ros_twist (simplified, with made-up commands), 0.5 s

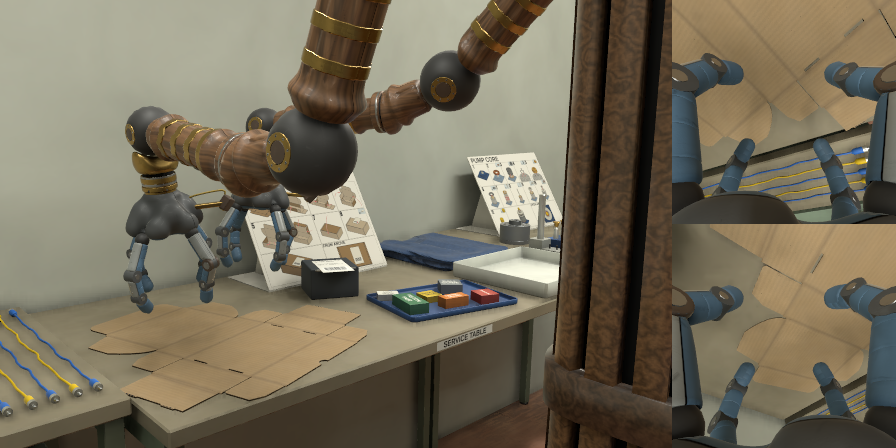R 771 -43 131, -3 13 -99, 1 99 13, 119, tips 0 -70 179, 69 0 179, 0 69 179, -69 0 179. L 670 204 132, 4 -13 -99, -95 -30 0, 119, tips 0 70 179, 70 0 179, 0 -69 179, -69 0 179. Base. Camera -346 745 442, 73 -67 -17, -68 -74 0

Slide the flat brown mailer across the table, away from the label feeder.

right_twist: {linear: {x: 0.006, y: 0.000, z: -0.006}, angular: {x: 0.00, y: 0.00, z: 0.00}}
right_gripper: {position: 0.120}
right_thumb: {thumb_x: 0.000, thumb_y: 0.000, thumb_z: 0.000}
right_index: {index_x: 0.000, index_y: 0.000, index_z: 0.000}
right_middle: {middle_x: 0.000, middle_y: 0.000, middle_z: 0.000}
right_ring: {ring_x: 0.000, ring_y: 0.000, ring_z: 0.000}
left_twist: {linear: {x: 0.008, y: 0.000, z: -0.006}, angular: {x: -0.01, y: 0.00, z: 0.00}}
left_gripper: {position: 0.120}
left_thumb: {thumb_x: 0.000, thumb_y: 0.000, thumb_z: 0.000}
left_index: {index_x: 0.000, index_y: 0.000, index_z: 0.000}
left_middle: {middle_x: 0.000, middle_y: 0.000, middle_z: 0.000}
left_ring: {ring_x: 0.000, ring_y: 0.000, ring_z: 0.000}
cmd_vel: {linear: {x: -0.070, y: 0.057}, angular: {z: -0.050}}
